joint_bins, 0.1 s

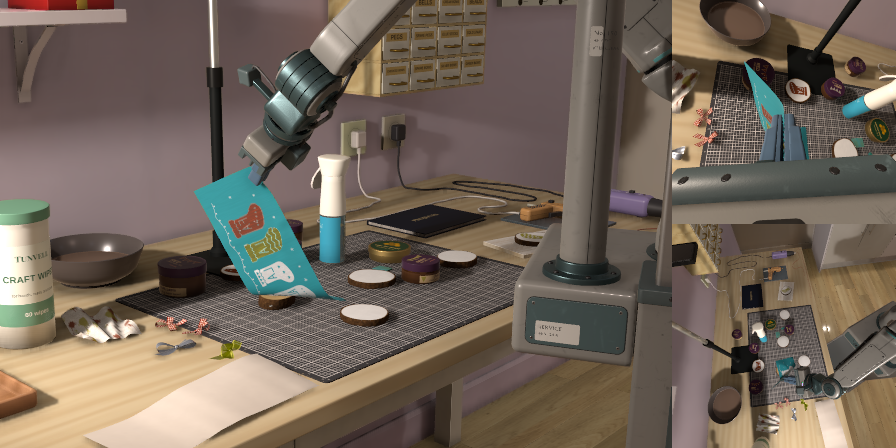R joints -90 39 9 100 96 -38 86, 105 645 227, 48 55 -69, 88 -31 37, 2. Torso joints 550. Camera -1199 56 516, 91 33 -25, 34 -94 1

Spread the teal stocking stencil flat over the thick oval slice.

132 125 128 129 130 130 123 10 128
